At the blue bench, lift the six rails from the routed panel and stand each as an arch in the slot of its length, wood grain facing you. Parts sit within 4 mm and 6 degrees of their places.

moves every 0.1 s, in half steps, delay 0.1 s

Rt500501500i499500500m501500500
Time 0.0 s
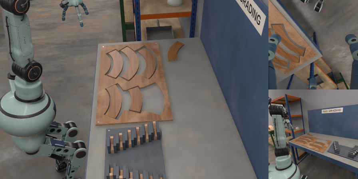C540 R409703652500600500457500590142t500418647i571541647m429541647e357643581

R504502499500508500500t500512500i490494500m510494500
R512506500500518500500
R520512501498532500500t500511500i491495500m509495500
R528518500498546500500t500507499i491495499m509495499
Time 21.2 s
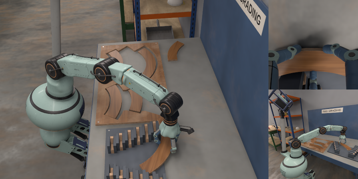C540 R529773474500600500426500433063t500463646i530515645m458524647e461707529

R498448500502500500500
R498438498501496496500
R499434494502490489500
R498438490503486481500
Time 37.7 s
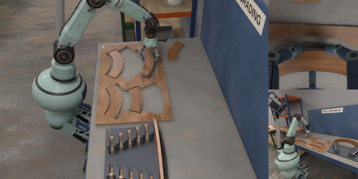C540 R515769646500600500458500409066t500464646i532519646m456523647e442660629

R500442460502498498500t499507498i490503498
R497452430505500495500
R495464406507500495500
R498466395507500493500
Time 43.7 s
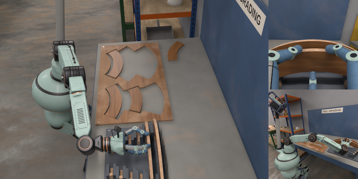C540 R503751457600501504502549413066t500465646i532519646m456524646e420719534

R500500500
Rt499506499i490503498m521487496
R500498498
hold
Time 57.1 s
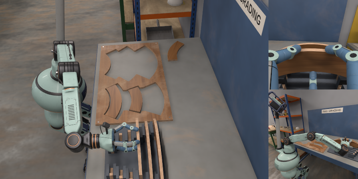C540 R493744456600501504503548412067t500462646i531520646m457524646e415712534

R502510500
R500510500
R500510500
R500510500
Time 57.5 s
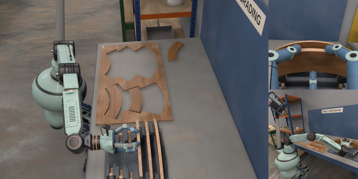C540 R493747456600501504503548412067t500462646i531520646m457524646e415713533

R500510500
R500510500
R500510500
R500510500
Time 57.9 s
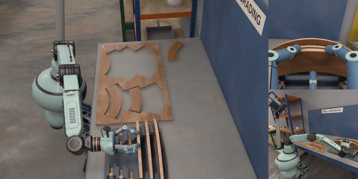C540 R493749456600501504503548412067t500462646i531520646m457524646e415715533

R500510500
R500510500
R500510500
R500510500
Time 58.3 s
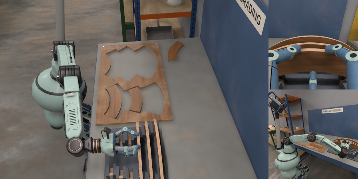C540 R493751456600501504503548412067t500462646i531520646m457524646e415716532

R500510500
R500510500
R500510500
R500510500
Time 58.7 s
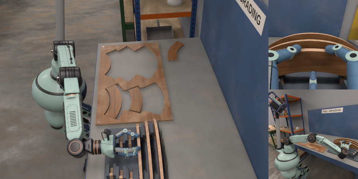C540 R493753456600500504503548412067t500462646i531520646m457524646e415718532

R500510500
R500498500
hold
hold
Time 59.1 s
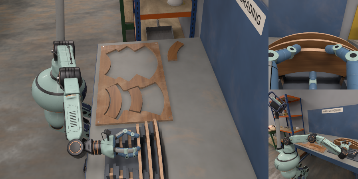C540 R493753456600501504503548412067t500462646i531519646m457524646e415718532

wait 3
R500500500t500503499i495501499m511494499
R496500501t500501500i500500501m501500500
R480500499t500498500i502501500m498501500
R462494500500500502500t500495500i504502500m497502500
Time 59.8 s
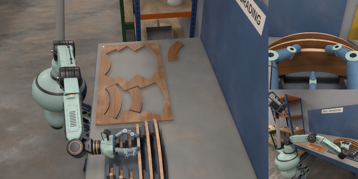C540 R491753456600501504503548412069t500461646i532519647m455525646e414717532

R450468502501498504500t500486500i513508500m492505500
R451440510501498508500t500486500i514507500m493504500
R464438542502496528500m498502500
R480452576506494550500m503499500
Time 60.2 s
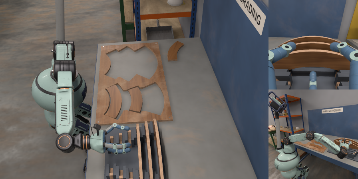C540 R481742462599515506498549413094t500447646i546526646m449529646e410701536

R487468599507494560500m504498500
R489484607508494564500
R485496612506496562500
R485506610503498560500
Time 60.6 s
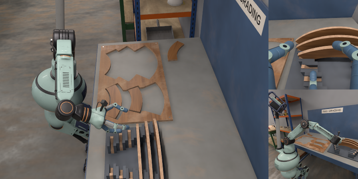C540 R478740482585551509480549415092t500446646i547527646m453527646e414673556

R485510612503498558500
R485514612501498555500
R485516610500498553500
R483518612500498551500
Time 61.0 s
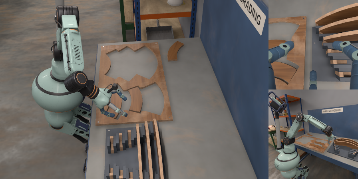C540 R473744507559580510463538415092t500446646i547527646m453527646e417658578

R483520610497500547500
R481520610495500545500
R481520610495498543500
R481522608494498541500
